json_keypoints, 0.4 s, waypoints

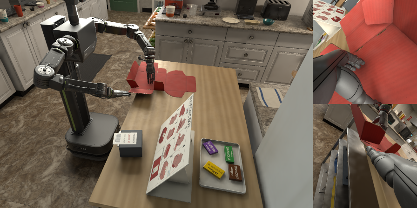R 426 -307 894, 8 12 -99, 50 85 15, 24, tips 47 87 62, 23 121 81, 4 127 87, -15 122 82, -34 103 71. L 559 1 893, 1 -2 -100, -28 96 -2, 81, tips 13 7 103, 18 -89 104, 2 -90 105, -11 -90 102, -24 -88 86. Base. Camera 847 -1320 1757, -13 76 -63, 98 19 3
{"right": {"points": [416.3, -321.5, 1012.6, 414.4, -325.6, 890.6, 436.8, -287.8, 897.1], "thumb": [47.0, 87.0, 62.2], "index": [22.6, 120.8, 81.5], "middle": [4.4, 127.2, 87.3], "ring": [-15.2, 121.6, 81.8], "little": [-33.6, 103.2, 71.3]}, "left": {"points": [557.4, 3.6, 1013.4, 545.1, 49.3, 892.2, 572.9, -47.3, 894.6], "thumb": [13.0, 6.9, 102.8], "index": [17.7, -88.8, 104.4], "middle": [2.3, -89.9, 105.4], "ring": [-10.6, -90.1, 102.1], "little": [-23.6, -87.9, 85.7]}, "base": [0.0, 0.0, 0.000]}

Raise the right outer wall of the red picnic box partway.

{"right": {"points": [442.0, -261.0, 1073.1, 435.5, -274.7, 952.0, 453.6, -233.4, 954.7], "thumb": [47.8, 87.6, 62.6], "index": [22.6, 120.7, 80.8], "middle": [3.6, 130.0, 84.6], "ring": [-15.5, 122.1, 80.9], "little": [-34.2, 103.6, 70.7]}, "left": {"points": [559.0, 1.4, 1004.8, 545.0, 49.9, 884.9, 573.1, -46.3, 884.6], "thumb": [13.4, 6.4, 102.9], "index": [17.7, -89.0, 104.3], "middle": [1.4, -89.3, 107.0]}}
